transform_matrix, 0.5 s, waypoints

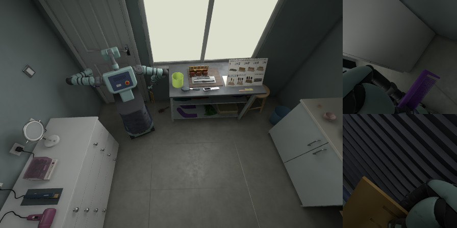R 156 -314 488, -17 6 -98, -20 97 10, 0, tips 12 34 104, 17 45 105, 2 46 105. L 411 350 652, 5 -24 -97, 91 -38 14, 0, tips 13 -31 104, 18 -41 105, 4 -42 106. Base. Camera -1303 -70 1996, 53 -20 -82, -40 -92 -4
right matrix: -0.964 -0.200 -0.172 0.156 -0.214 0.975 0.063 -0.314 0.155 0.098 -0.983 0.488; gripper: 0.000; thumb: 0.012 0.034 0.104; index: 0.017 0.045 0.105; middle: 0.002 0.046 0.105
left matrix: 0.401 0.914 0.051 0.411 0.895 -0.380 -0.236 0.350 -0.197 0.140 -0.970 0.652; gripper: 0.000; thumb: 0.013 -0.031 0.104; index: 0.018 -0.041 0.105; middle: 0.004 -0.042 0.106
base: 0.000 0.000 0.000

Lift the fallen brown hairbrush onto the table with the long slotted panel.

right matrix: -0.966 -0.200 -0.163 0.158 -0.214 0.974 0.071 -0.314 0.144 0.103 -0.984 0.468; thumb: 0.015 0.066 0.085; index: 0.016 0.024 0.094; middle: 0.004 0.033 0.099
left matrix: 0.403 0.913 0.058 0.412 0.892 -0.379 -0.245 0.350 -0.202 0.150 -0.968 0.633; thumb: 0.014 -0.043 0.100; index: 0.017 -0.036 0.104; middle: 0.004 -0.038 0.104
